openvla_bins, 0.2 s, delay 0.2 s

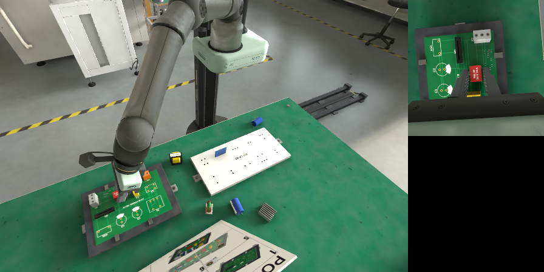R -235 158 552, -39 73 56, -45 -68 57, 27. Camera 578, 2 -65 -76

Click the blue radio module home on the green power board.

146 112 124 124 123 133 61
